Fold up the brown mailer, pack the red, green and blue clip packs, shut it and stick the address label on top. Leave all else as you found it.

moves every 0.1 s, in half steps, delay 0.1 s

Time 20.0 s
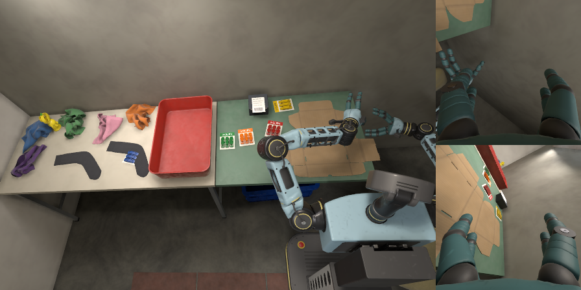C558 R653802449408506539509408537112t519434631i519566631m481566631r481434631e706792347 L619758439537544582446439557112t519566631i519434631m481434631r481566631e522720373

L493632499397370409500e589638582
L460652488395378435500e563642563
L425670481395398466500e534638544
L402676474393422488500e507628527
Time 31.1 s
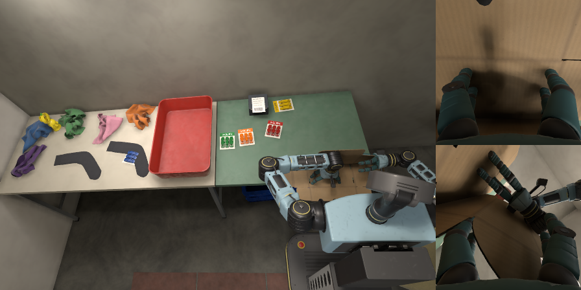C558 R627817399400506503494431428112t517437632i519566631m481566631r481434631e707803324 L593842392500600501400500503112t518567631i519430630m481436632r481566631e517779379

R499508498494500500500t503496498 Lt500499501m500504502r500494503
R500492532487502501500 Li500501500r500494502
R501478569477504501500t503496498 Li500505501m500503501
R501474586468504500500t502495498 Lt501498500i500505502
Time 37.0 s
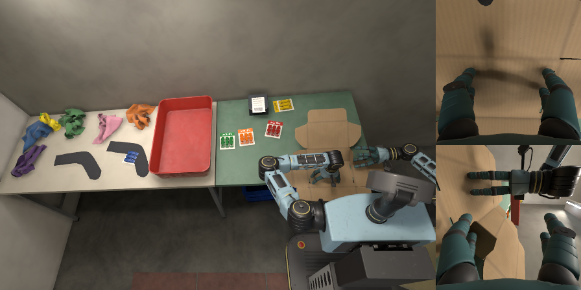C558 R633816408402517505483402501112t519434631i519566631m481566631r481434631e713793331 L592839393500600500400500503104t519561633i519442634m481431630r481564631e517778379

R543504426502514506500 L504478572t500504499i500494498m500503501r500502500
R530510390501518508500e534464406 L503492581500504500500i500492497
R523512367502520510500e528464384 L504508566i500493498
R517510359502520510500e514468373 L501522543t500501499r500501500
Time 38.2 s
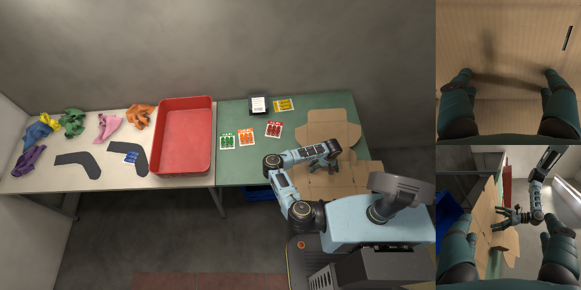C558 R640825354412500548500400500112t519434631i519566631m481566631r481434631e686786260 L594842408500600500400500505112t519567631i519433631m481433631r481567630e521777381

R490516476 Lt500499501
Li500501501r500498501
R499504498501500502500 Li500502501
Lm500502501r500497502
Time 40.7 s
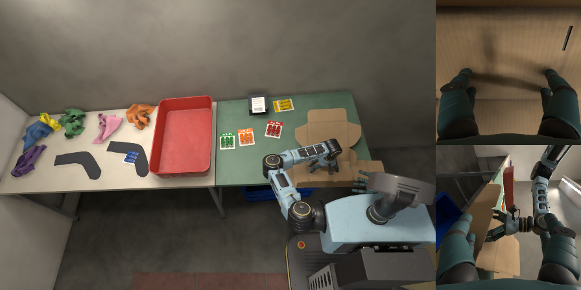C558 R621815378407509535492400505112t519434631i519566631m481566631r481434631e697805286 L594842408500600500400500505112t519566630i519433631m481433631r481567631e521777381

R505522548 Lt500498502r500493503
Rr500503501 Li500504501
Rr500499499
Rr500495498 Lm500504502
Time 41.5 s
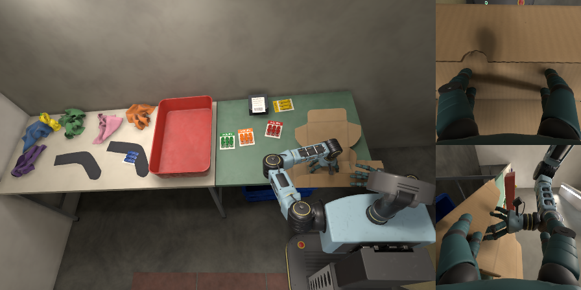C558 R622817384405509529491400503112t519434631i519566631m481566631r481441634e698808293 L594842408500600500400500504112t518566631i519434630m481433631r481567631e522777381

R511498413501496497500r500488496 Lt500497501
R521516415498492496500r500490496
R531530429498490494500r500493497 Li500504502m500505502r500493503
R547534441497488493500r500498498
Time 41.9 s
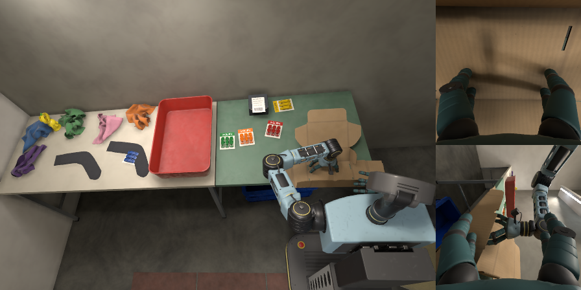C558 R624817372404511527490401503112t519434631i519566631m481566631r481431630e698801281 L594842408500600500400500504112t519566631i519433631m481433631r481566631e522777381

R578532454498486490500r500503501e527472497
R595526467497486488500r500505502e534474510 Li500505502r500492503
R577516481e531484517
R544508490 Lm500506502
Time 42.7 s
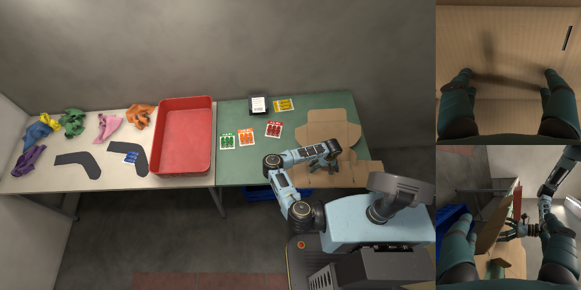C558 R639822364403518519483402504112t519434631i519566631m481566631r481434631e701795278 L594842408500600500400500505112t519566631i519434631m481434631r481566631e522777381

hold
R501498508500498500500 Lm500506503
R502484532500496500500 Li500505502
R502470558500492500500 Lm500506502r500491504
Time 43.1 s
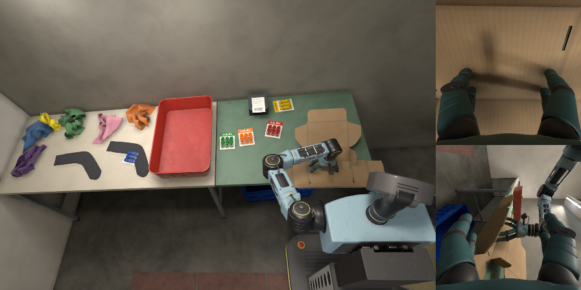C558 R639821367403518517483402503112t519434631i519566631m481566631r481434631e702795279 L594842408500600500400500504112t519566631i519434631m481434632r481566631e521777381

R501464569500492500500
R493468572500492500500
R482476570 Lr500491503
R468482574 Lt500496502
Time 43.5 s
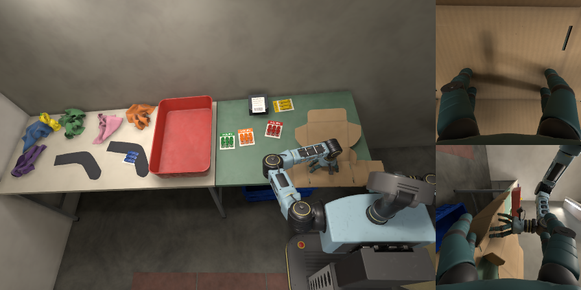C558 R637816378402517513483402503112t519434631i519566631m481566631r481432631e707799292 L594842408500600500400500505112t519566631i519434631m481434631r481566631e521777381

R457490574e506528608
R449498571r500502501
R444504569 Lm500506501
R444510563r500503501
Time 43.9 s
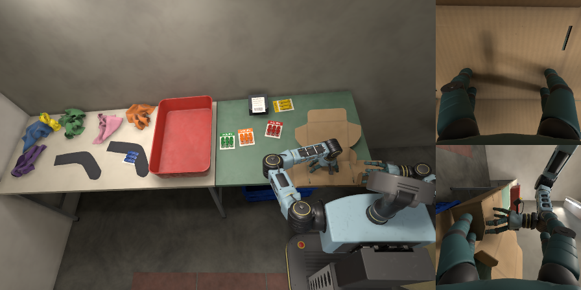C558 R631815389402517513483402503112t519434631i519566631m481566631r481433631e707803306 L594842408500600500400500505112t519566631i519434631m481434631r481566631e521777381

R447512550
R450514532t499501500r500501500 Lt499496501
R448518504r500499500
R447524481 Lr500490502
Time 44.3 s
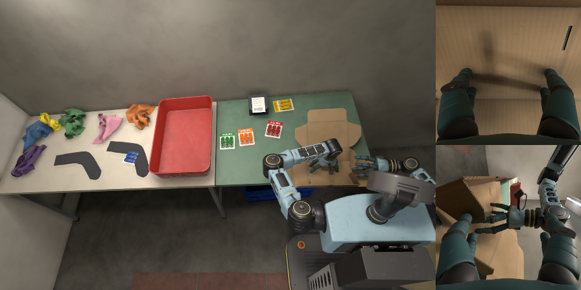C558 R621817395402517513483402503112t518434631i519566631m481566631r481434631e703807314 L594842408500600500400500505112t518566631i519434631m481434630r481566631e522777381

R446530464
R454530458 Li500506503m500506503
R469522467 Lr500491503
hold
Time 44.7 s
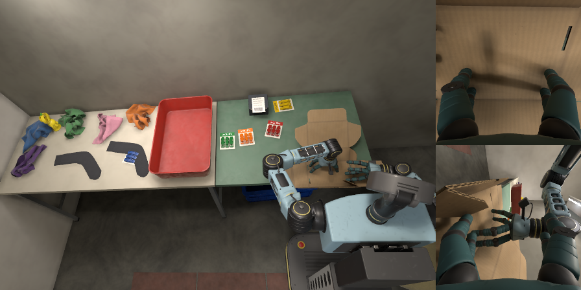C558 R615821390402517513483402502112t518434631i519566631m481566631r481434631e701809311 L594842408500600500400500504112t518566631i519433631m481433631r481566630e521777381

Li500506502
R508502503
R530494526t501499501 Li500506502r500491504
R552488541 Lt500497502
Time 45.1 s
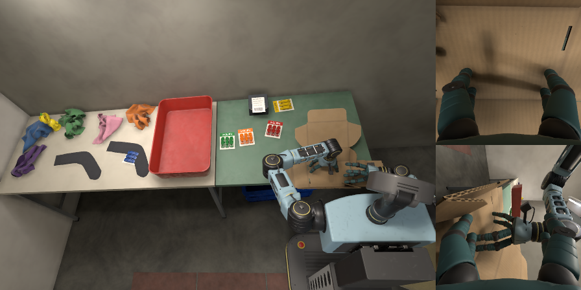C558 R616821390402517513483402503112t518434631i519566631m481566631r481434631e701809311 L594842408500600500400500504112t518566631i519434631m481434631r481566631e521777381

R562488535
R569490515 Li500506502
R584490484e531474491
R604490463500498500500t500500499 Lt500496501
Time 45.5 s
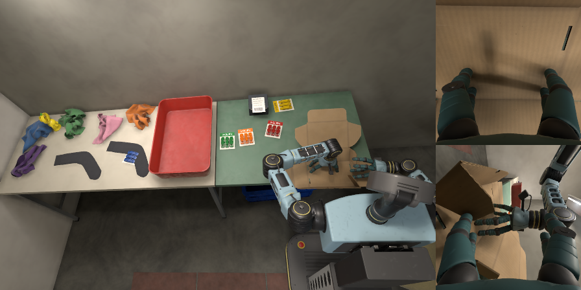C558 R627819394402518513483402503112t519433632i519566631m481566631r481434631e704807311 L594842408500600500400500504112t518566632i519434631m481434631r481566631e522777381

R622494454500496500500
R631498456500494500500
R635502461500492500500
R637504465501490502500e522472502
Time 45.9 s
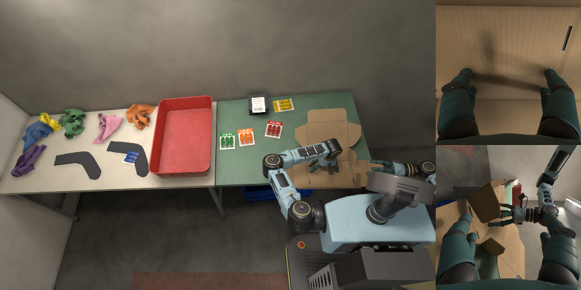C558 R649818387402518510482402502112t519434631i519566631m481566631r481434631e710800303 L594842408500600500400500505112t519566631i519434631m481434631r481566631e521777381

R638506466501488502500e522474512
R629514466501490502500e519478520
R606540462500492500500 Lr500490503
R576558464
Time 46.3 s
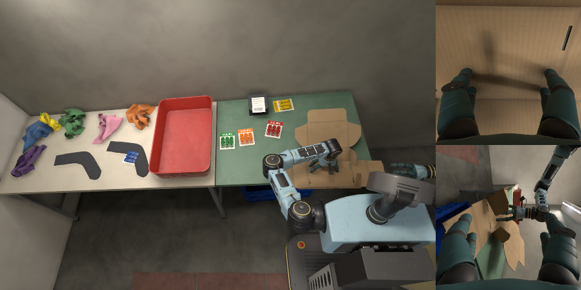C558 R668820382402517506483402501112t519433631i519566631m481566631r481434631e712796301 L594842408500600500400500505112t519566631i519434631m481434631r481566631e521777381

R543552473 Li500506501
hold
R503514492500498500500
Li500506502
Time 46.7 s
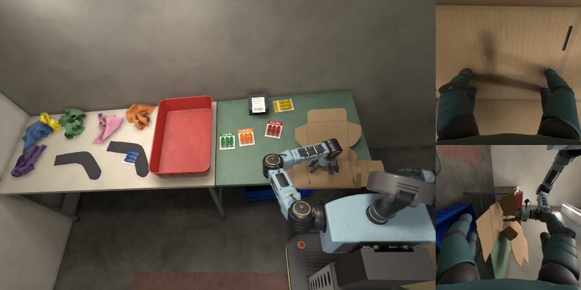C558 R673826379402517505483402501112t519433631i519566631m481566631r481434631e712796301 L594842408500600500400500504112t519566631i519434630m481434631r481566631e521777381

Lt500496501m500507502
hold
R491516499 Li500506503
R482538503
R458544504
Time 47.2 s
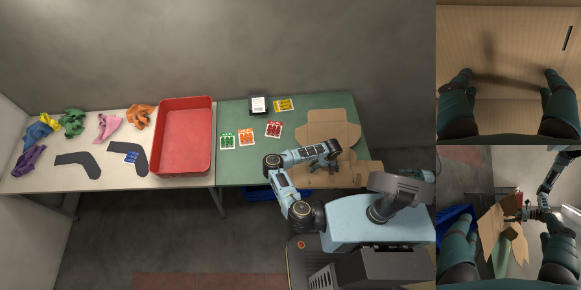C558 R673827379402517505483402501112t519433631i519566631m481566631r481434631e711797302 L594842408500600500400500505112t519566631i519434631m481434631r481566631e521777381

R434532504e486524523
R432490503499500498500
R450444499500500494500
R467412499499500492500
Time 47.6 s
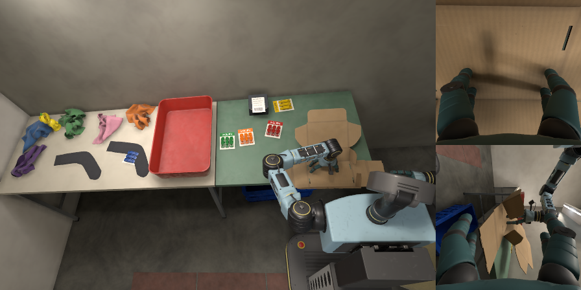C558 R664830380402517504483402501112t519433631i519566631m481566631r481434631e710799302 L594842408500600500400500505112t519566631i519434631m481434631r481566631e521777381

R470398500501500491500
R460392504499500492500r500501500e525470513 Lm500506503
R448390506501500491500e526470526 Lt500496502
R433396511501500491500
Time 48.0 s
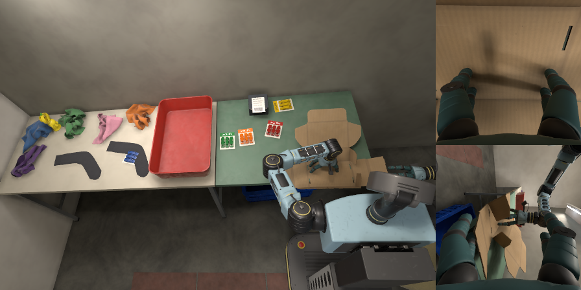C558 R659814381403523504477403501112t519433631i519566631m481566631r481433631e714793300 L594842408500600500400500505112t519566631i519434631m481434631r481566631e521777381

R419408514501500491500
R409422516499500492500r500503501 Lr500490503
R403432517499500492500
R396448515501500491500r500504501
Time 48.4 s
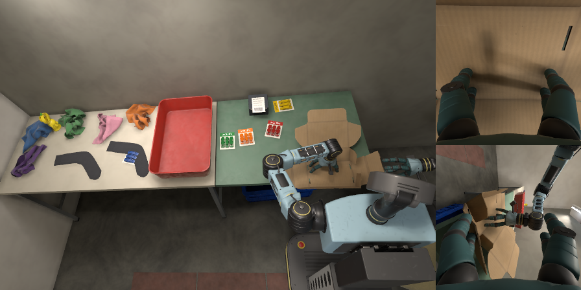C558 R646800384404529504471404502112t519433631i519566631m481566631r481433630e717790306 L594842408500600500400500505112t519566631i519434631m481434631r481566631e521777381

R385466511501500493500 Lm500507502
R383484510501502493500e503492601
R384498507501502493500e489512602
R390510507501502493500e474530598
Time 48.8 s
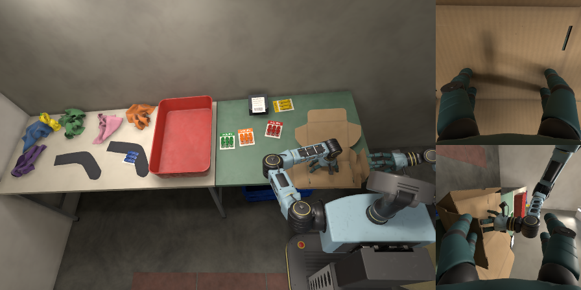C558 R628794386406534504466406502112t519433631i519566631m481566631r481435631e719787318 L594842408500600500400500505112t519566631i519434631m481434631r481566631e521777381

R398520504501502493500 Lr500490504
R421520503500500494500r500501501
R452514500500500496500
R503502501500500489500t499501501r500501501
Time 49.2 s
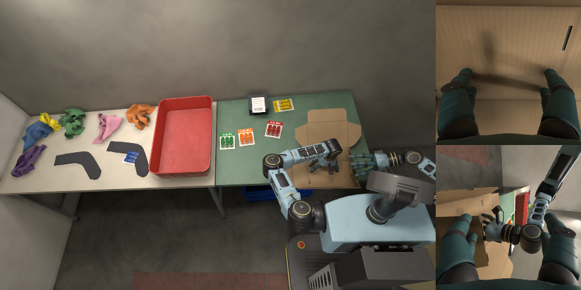C558 R613796387407537504463407502112t519433631i519566631m481566631r481434631e715791328 L594842408500600500400500505112t519566631i519434631m481434631r481566631e521777381

R553488502500500480500
R590484503498500470500
R609488502498500464500t500501500
R607492501498500464500
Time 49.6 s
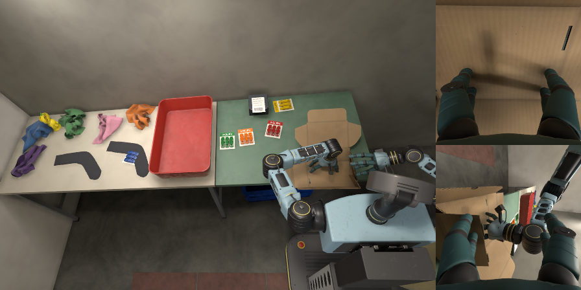C558 R620794388412547504453412502112t518434632i519566631m481566631r481435632e720782327 L594842408500600500400500505112t519566631i519434631m481434631r481566631e521777381

R596492501498500464500
R578484500498500464500t500499500r500499500
R561470501500500463500 Lr500489503
R543470499498502470500 Lt499496502
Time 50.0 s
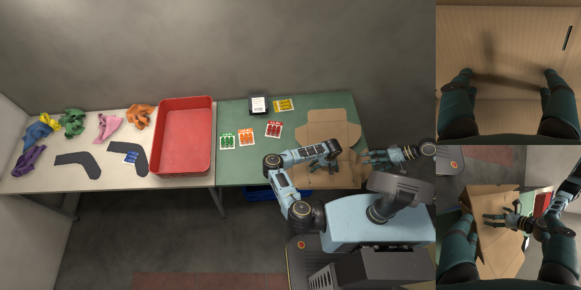C558 R635792388425566503434425503112t518434631i519566631m481566631r481434632e724772325 L594842408500600500400500505112t519566631i519434631m481434631r481566631e521777381

R526480500500502480500
hold
R506500498
R503502497500500500500 Lr500490503
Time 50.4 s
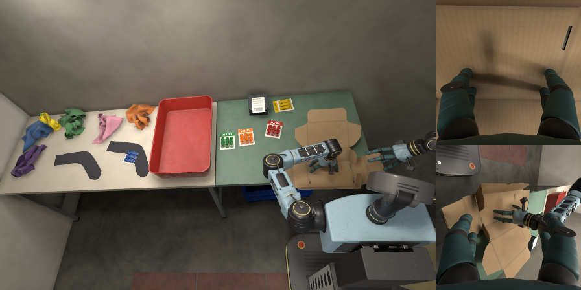C558 R638789389431572503428431503112t518434631i519566631m481566631r481434632e724771327 L594842408500600500400500504112t518566631i519434631m481434631r481566631e522777381

Lt500496501
R498506501498500496500 L497508497
R486512512499500483500 L497466497
R472518527498500468500 L491422495499500498500e493460509
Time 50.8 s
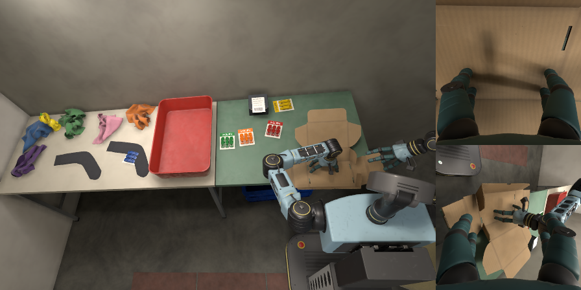C558 R638790389432573503427432504112t518434631i519566631m481566631r481434632e723773330 L594842408500600500400500504112t518565631i519434631m481434631r481565631e521777381

R460522534499500457500 L476386495501500493500t500499501i500504502m500504502r500495502
R451524533499500451500 L455372491500500485500t500502499i500497499m500497499r500505499
R444530532500500448500 L429378491499500477500t500503499i500495498m500495498r500508498
R434536530500500448500 L410392498497500467500m500495498r500507498
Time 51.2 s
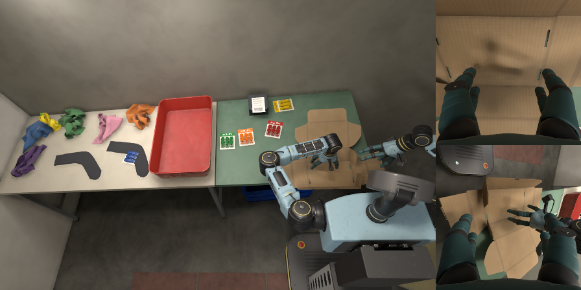C558 R633793395449586501414449504112t518434631i519566631m481566631r481434632e712780350 L590825408505600500400505504110t518564632i519438633m481438633r481560633e512769380

R422546526500500448500e390492626 L403416512498500458500
R410556523501500450500e388472616 L406438529498500453500
R402568519501500450500e381454608 L414458543499500451500
R401578517502500452500e379450594 L420470553499500451500r500501499
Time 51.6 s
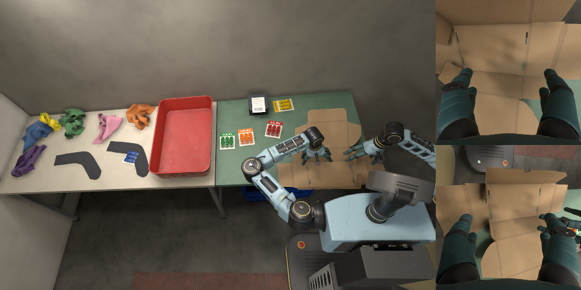C558 R621801399476597500403476504112t518434631i519566631m481566631r481434632e695777368 L576811411527596499404527504112t518566631i519434631m481434631r481565632e493767368

R415598514500502459500e389466570 L424480558498500449500
R433614511500502470500 L427486559498500449500
R459630506501502482500 L430488560498500449500
R479636502501500493500 L433492558499500451500
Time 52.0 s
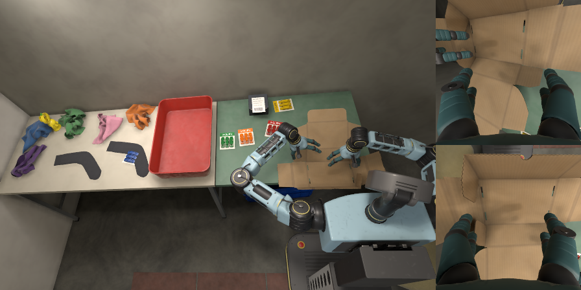C558 R608816402498600499400498505112t518434631i519566631m481566631r481434632e680774377 L565808420553585497415553504112t518566631i519434631m481434631r481566631e486769359

R493630499 L441502555499498451500
R498618496 L450518551499498451500
R500602496 L466544544501498450500
R502582495 L482568540501500450500
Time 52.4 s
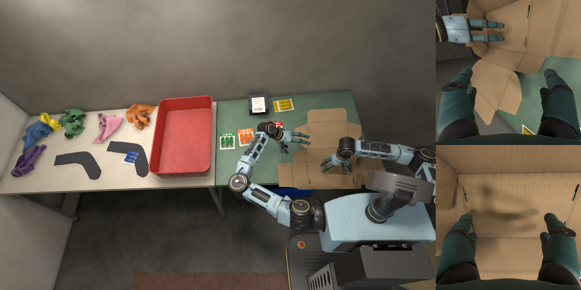C558 R606836403501600500400501505112t518434631i519566631m481566631r481434632e678782375 L556807430574567496433574503112t518566631i519434631m481434631r481566631e486774357

R502552495 L499592533501500450500
R503526497 L508598525499498455500e576570546
Rr500501500 L512576512500498468500e564550540
R503522497t501501500 L509544505
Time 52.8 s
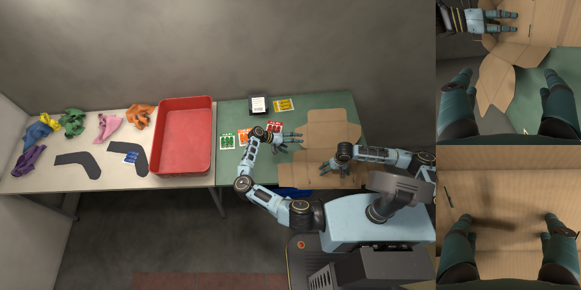C558 R606842403500600501400500505112t518433631i519566631m481566631r481433631e678784374 L555820435589545495455590502112t518566631i519434631m481434631r481566631e493784360

Rt501502500
hold
Rt500502500r500502500
hold
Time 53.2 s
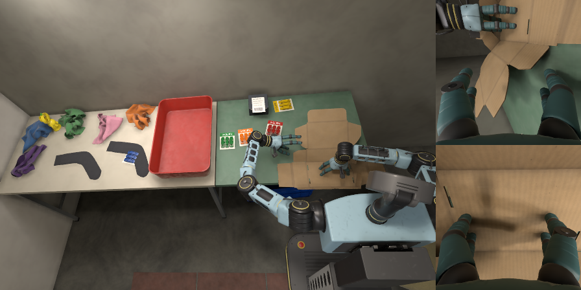C558 R606842403500600501400500504112t519433630i519567631m481567631r481433630e678784374 L556823436591540496460592502112t518566631i519434631m481434631r481566631e494785361

Rt500502501i500499501
Rm500499501r500502501
Rt500503501i500498501 L503502501
hold
Rt500503502m500498501
Rt500503502r500503502
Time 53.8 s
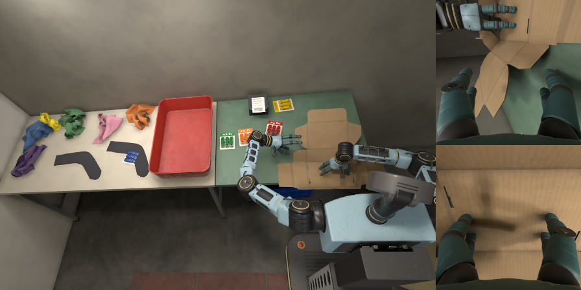C558 R606842403499600501400499505112t519433630i519567631m481567631r481433630e678784374 L556824436591540496460591502112t518566631i519434631m481434631r481566631e495785361

hold
Ri500498501
L503500497
L524502496499500498500
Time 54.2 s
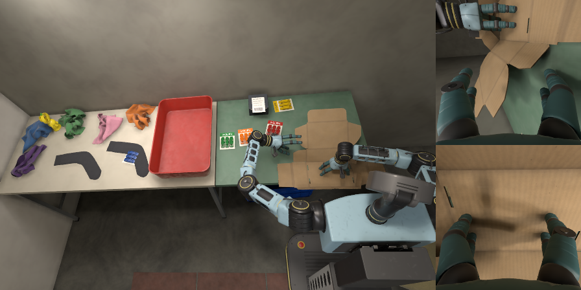C558 R606842403500600501400500505112t519433631i519567631m481567631r481433631e678784374 L556823436591540496460591502112t518566631i519434631m481434631r481566631e495785361

Rt500504501i500497501 L552506496500500496500
Rm500498500 L562506492500500494500
Rt500504502 L550498486499500492500
Rr500504501 L524482475499500492500
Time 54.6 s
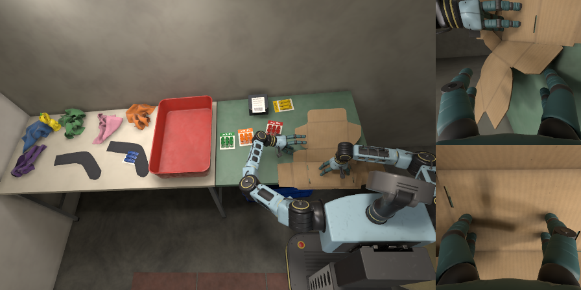C558 R606842403500600501400500504112t519433631i519567631m481567631r481433631e678784374 L564824436592538496462593502112t518566631i519434631m481434631r481566631e496787362

Rm500497501 L507466460500500489500
L501458450501500487500
L504458442500500485500
Ri500496502 L511462439499500483500
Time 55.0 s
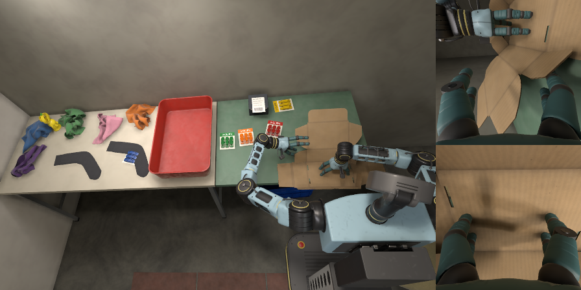C558 R606842403500600500400500505112t519433631i519567631m481567630r481434631e678784374 L565818429595532496468595502112t518566631i519434631m481434631r481566631e491787356

L521468435499500481500e481502475
Rm500497502r500504502 L532476432498500479500t501499500
Rt500505502 L542484430498500479500
L549494430498502484500
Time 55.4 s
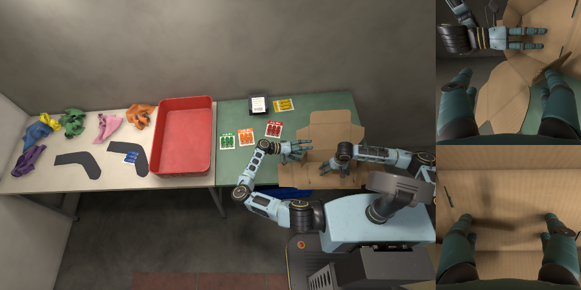C558 R606842403500600500400500505112t519433631i519567631m481567631r481434631e678784374 L569813419597522496478598501112t518567631i519434631m481434631r481566631e486787348

L553502430
Rt500505501 L550510444t500499500
L546514459
Ri500495502m500496502 L547520483499500498500
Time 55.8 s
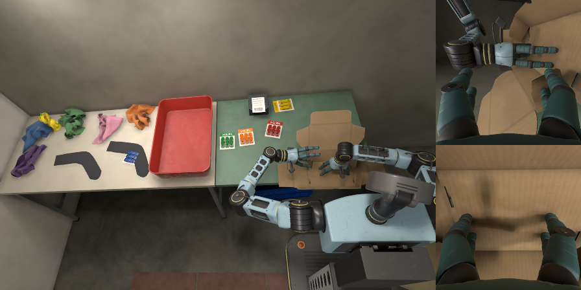C558 R606842403500600500400500505112t519434631i519567631m481567631r481434631e678784374 L577813409598518495482598501112t519566631i519434631m481434631r481567631e484788344

L552528504
L553534519r500499501e550534548
L550540531
Rr500505502 L537532526
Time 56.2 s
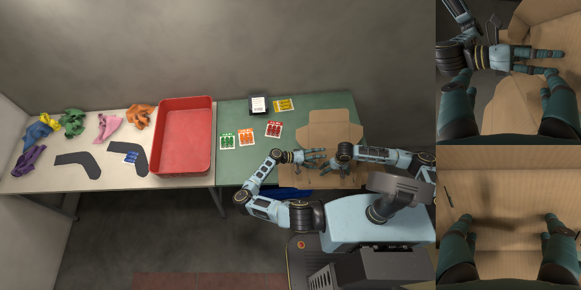C558 R606842403500600501400500505112t519434631i519567631m481567631r481434631e678784374 L585818411598517495483599501112t519565631i519434631m481434631r481566631e489792348

Rm500495501 L522522517
Rt500505502
Ri500494502
L481494486
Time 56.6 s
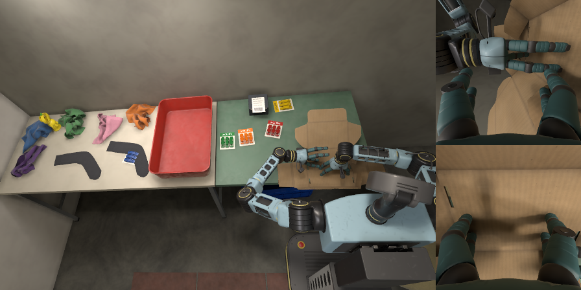C558 R606842403500600501400500504112t519434631i519567631m481566631r481434631e678784374 L588820413598517495483598501112t519565631i519434631m481434631r481565632e492794351

L458482466
L443476461r500501499
L440478471
Rt500505503 L434486497r500502499
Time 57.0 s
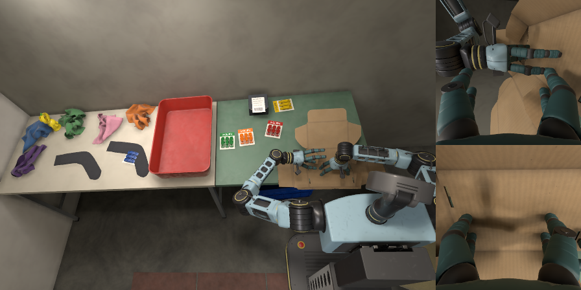C558 R606842403500600501400500505112t519434631i519566631m481566631r481433631e678784374 L580817409598518496482598501112t519565631i519434631m481434631r481565631e486790345

L419490523r500501500
Ri500494502 L415494525e498488512
Rm500495502 L420498510e497490503
L429504471e487492479
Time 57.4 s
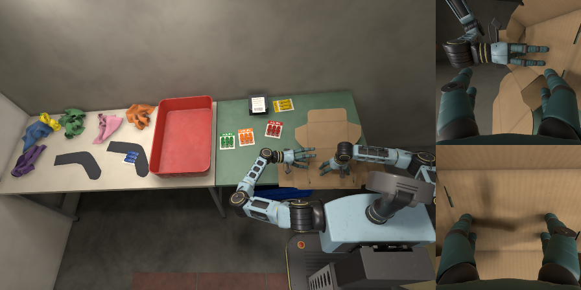C558 R606842403500600500400500505112t519433632i519566631m481566631r481433631e678784374 L568816412598518495482598501112t519565631i519434631m481434631r481567631e483787343

Rt500506502r500506502 L433512433e476486452
L436518403e467478431
Rt500506501 L436520388e466468423
L446518390500498500500e470460428
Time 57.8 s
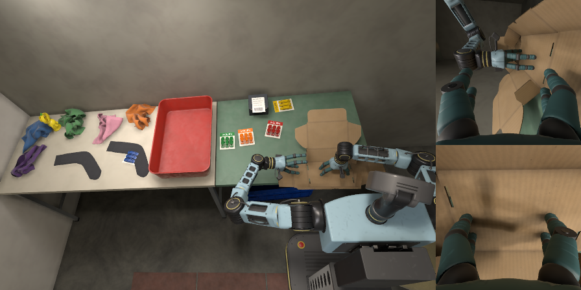C558 R606842403500600500400500505112t519434631i519566631m481566631r481434631e678784374 L557817400598518496482598501112t519565631i519434631m481434631r481567631e477781332

L458512398500494500500e473446440
Rm500495503 L470508408499492498500e477436455
L479502413499492498500e485444463
L490500424499492498500e495484446
